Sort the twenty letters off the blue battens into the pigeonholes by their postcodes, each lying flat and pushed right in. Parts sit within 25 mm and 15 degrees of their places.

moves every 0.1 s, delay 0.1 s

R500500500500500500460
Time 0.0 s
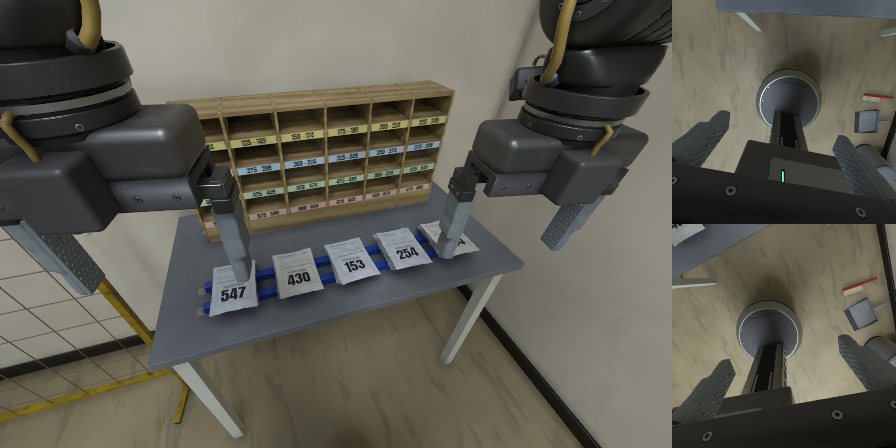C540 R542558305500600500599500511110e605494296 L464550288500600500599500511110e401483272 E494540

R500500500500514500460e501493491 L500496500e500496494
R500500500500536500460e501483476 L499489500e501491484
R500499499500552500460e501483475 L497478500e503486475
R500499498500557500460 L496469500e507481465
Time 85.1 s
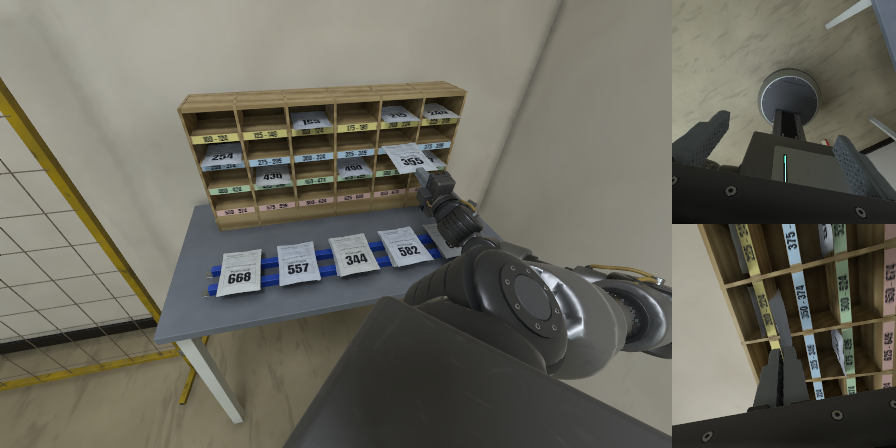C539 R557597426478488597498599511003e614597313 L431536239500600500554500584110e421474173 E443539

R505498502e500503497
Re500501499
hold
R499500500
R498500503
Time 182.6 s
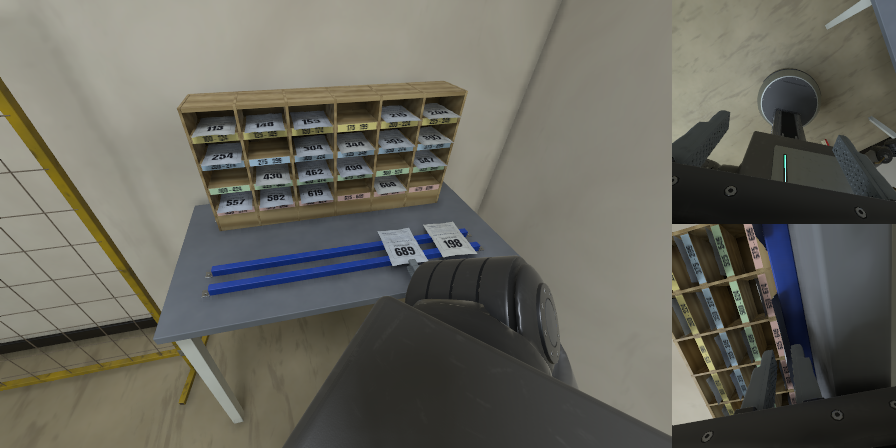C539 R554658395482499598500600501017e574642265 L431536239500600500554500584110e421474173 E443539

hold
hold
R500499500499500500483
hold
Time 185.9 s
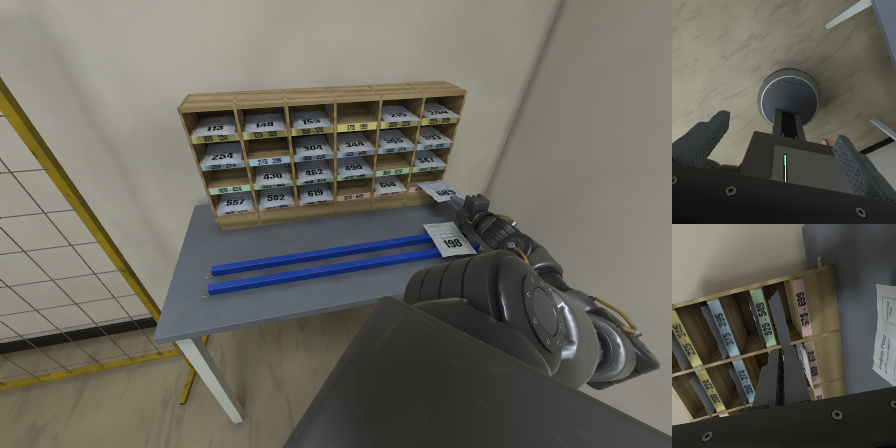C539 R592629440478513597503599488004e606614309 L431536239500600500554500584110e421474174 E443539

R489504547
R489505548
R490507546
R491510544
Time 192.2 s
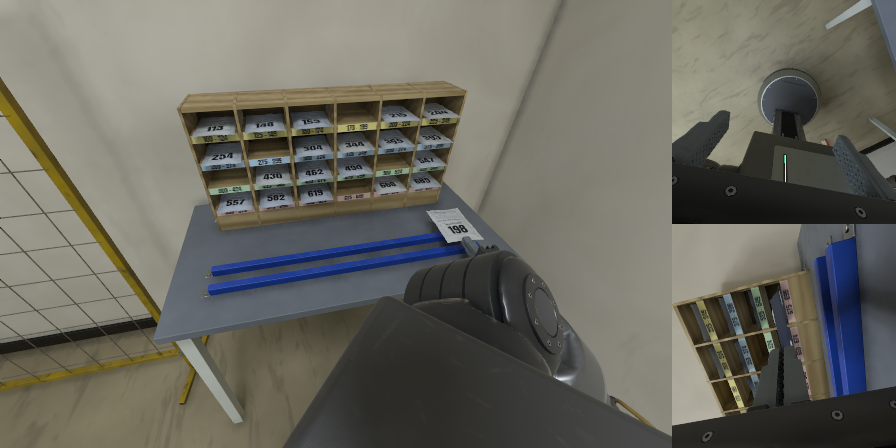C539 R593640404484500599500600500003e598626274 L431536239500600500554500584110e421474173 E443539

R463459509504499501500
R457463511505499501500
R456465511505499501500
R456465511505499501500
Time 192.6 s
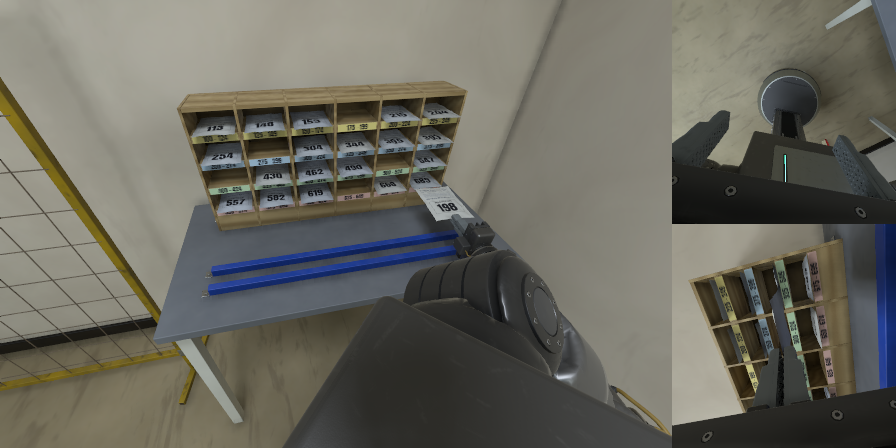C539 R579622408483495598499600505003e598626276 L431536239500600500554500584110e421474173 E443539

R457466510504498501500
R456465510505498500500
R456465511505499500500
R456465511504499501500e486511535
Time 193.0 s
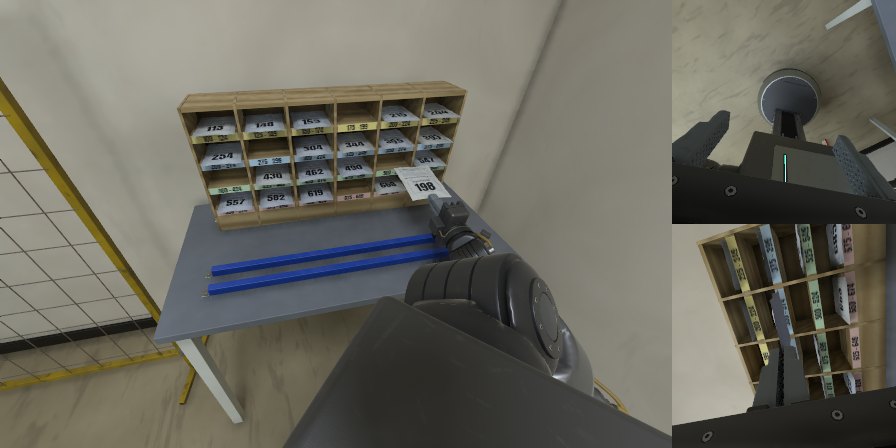C539 R561608412481489598498599511003e593631286 L431536239500600500554500584110e421474173 E443539

R456465511504498501500e484509537
R456466510504498501500e479510539
R457465510505499501500e473512541
R458466510505499501500
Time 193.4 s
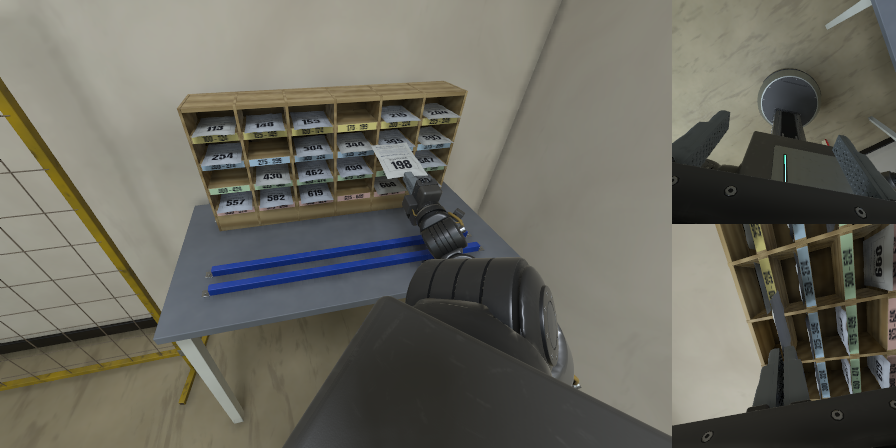C539 R543594416480483596496599517003e586636301 L431536239500600500554500584110e421474173 E443539

R459467510504499500500
R468474507503499500500
R478482504502499500500
R490491502
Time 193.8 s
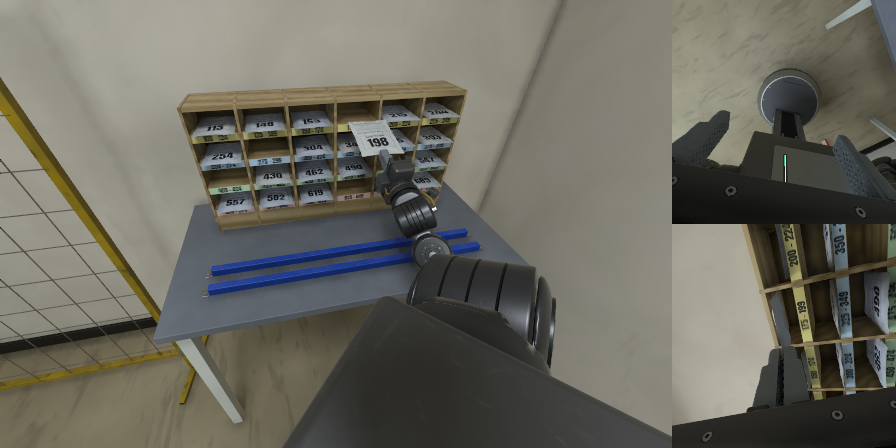C539 R527581420479477595495597522003e574640316 L431536239500600500554500584110e421474173 E443539

hold
hold
hold
hold
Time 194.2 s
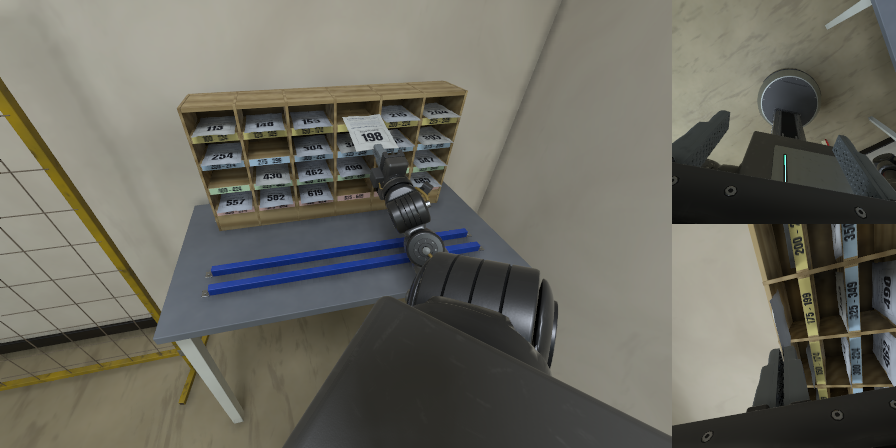C539 R524578421478477595495597523003e571640319 L431536239500600500554500584110e421474173 E443539

R498498506498500500500
R497495515496500500500
R494491528493500499500
R491489537490500497500
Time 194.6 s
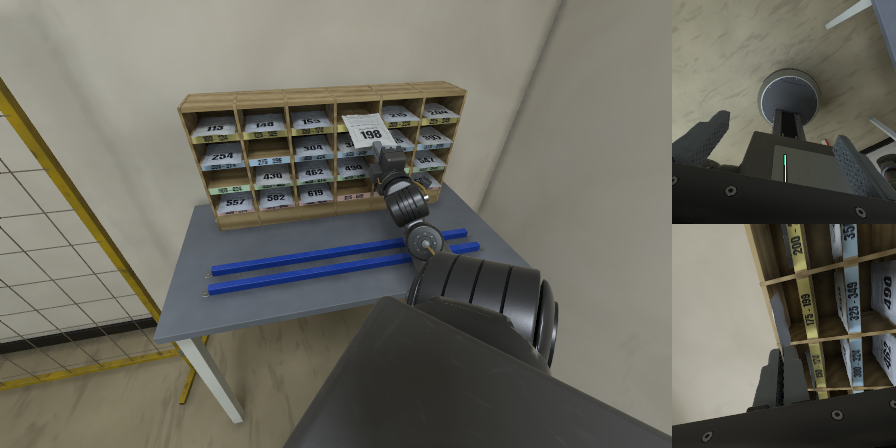C539 R523577425478480596495598519003e572638323 L431536239500600500554500584110e421474173 E443539

R490488544488500497500
R490490546488500497500
R490495546491500498500
R491503543494500499500e495473531
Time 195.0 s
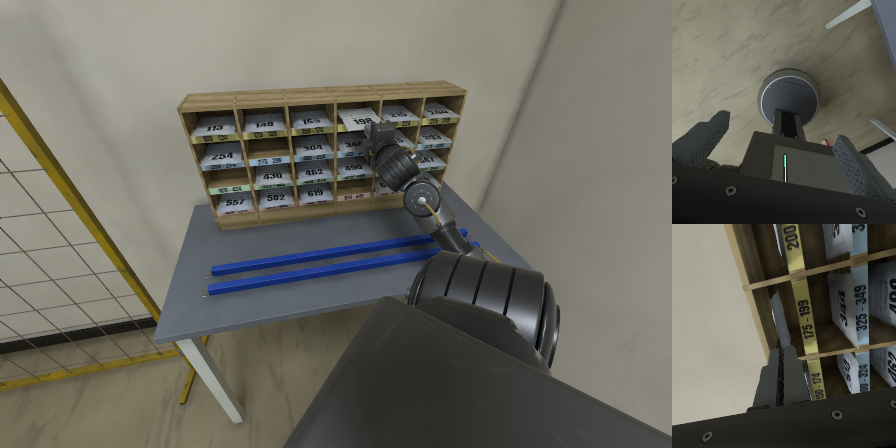C539 R519573443478496597499600504003e576623343 L431536239500600500554500584110e421474173 E443539

R491509540e491482522
R492510535
R494508525
R496504515500500500514
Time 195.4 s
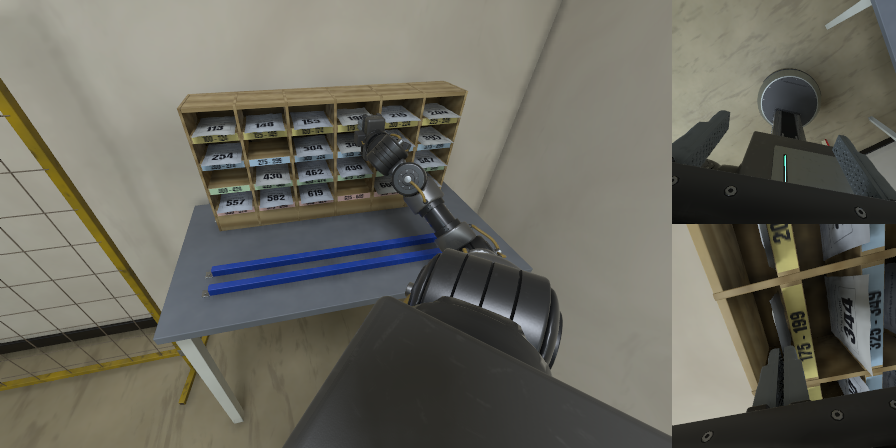C539 R516576459478500598500600500003e573614353 L431536239500600500554500584110e421474173 E443539

R499501506
hold
R500500500
hold
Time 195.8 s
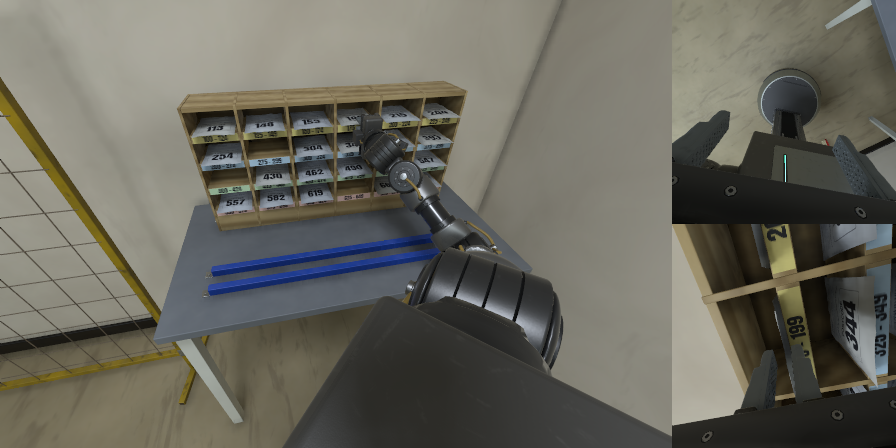C539 R515577462478500598500600500017e571614355 L431536239500600500554500584110e421474173 E443539

hold
R501500493
R503500485500500500540
R506500473500500500540
R508500463500500500540e514512480
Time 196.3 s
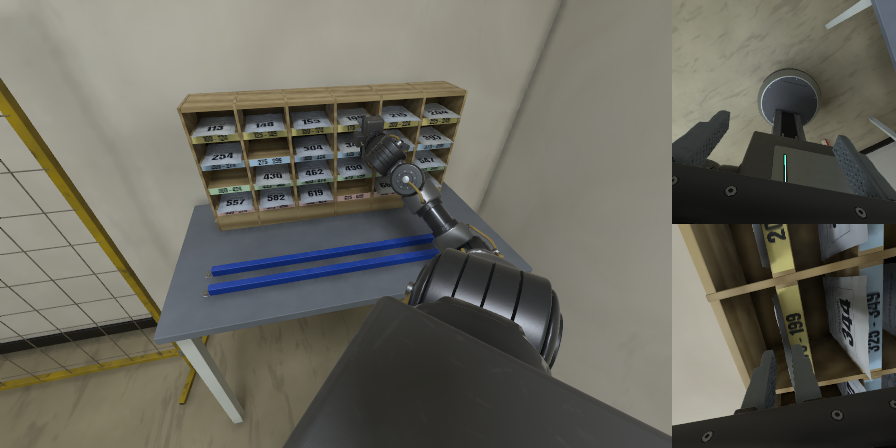C539 R516577457478500598500600500017e572615353 L431536239500600500554500584110e421474173 E443539

R509500458500500500540
R509500459500500500540
R507499467500500500540
R504500478500500500540
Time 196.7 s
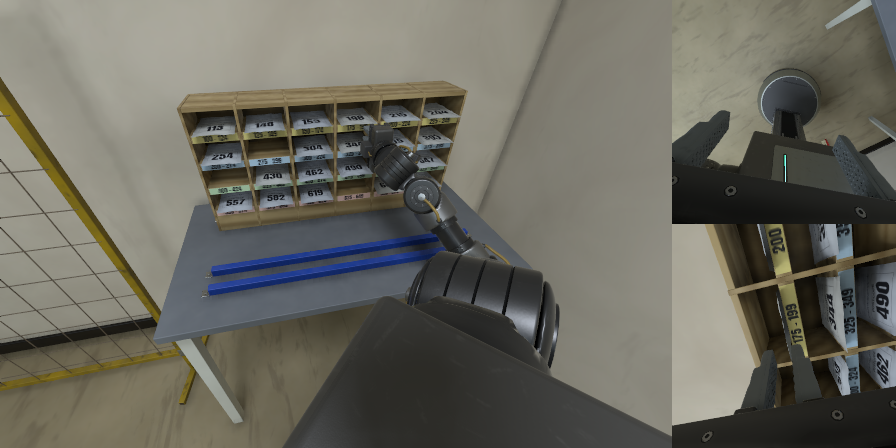C539 R520577441478500597500600500020e577620344 L431536239500600500554500584110e421474173 E443539

R502500490500500500540
R501500497500500500539
hold
hold
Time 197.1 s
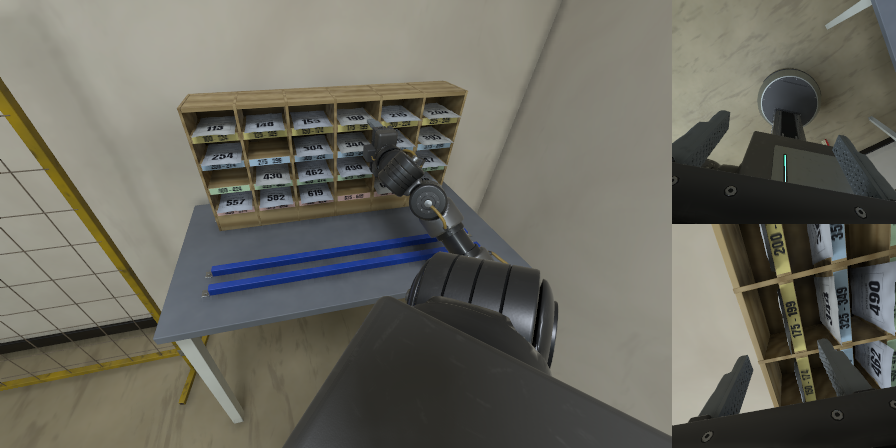C539 R521577437478500597500600500077e579622341 L431536239500600500554500584110e421474173 E443539

hold
hold
hold
hold
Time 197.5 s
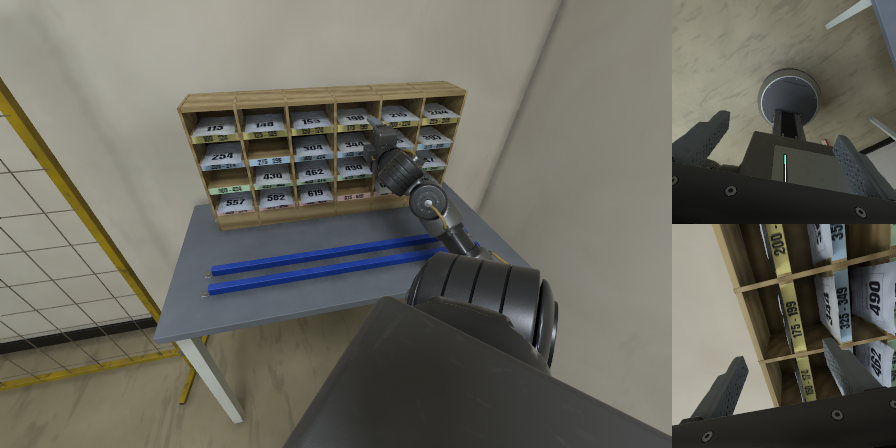C539 R521577437478500597500600500080e579622341 L431536239500600500554500584110e421474173 E443539

hold
hold
hold
hold
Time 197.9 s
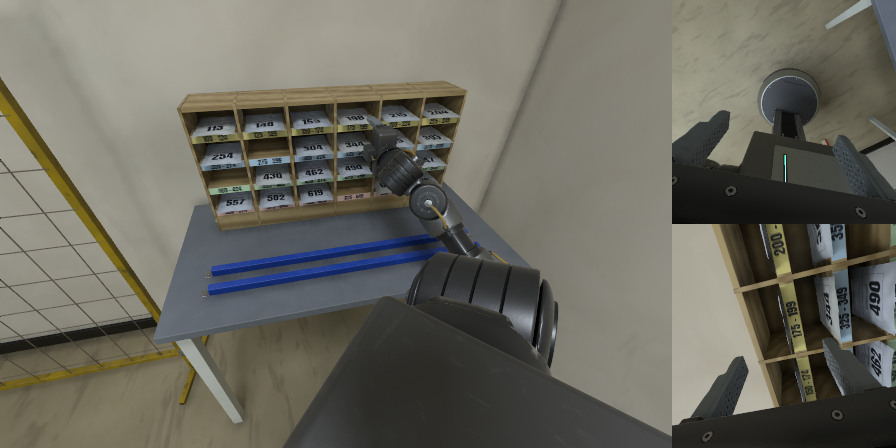C539 R521577437478500597500600500080e579622341 L431536239500600500554500584110e421474173 E443539

done
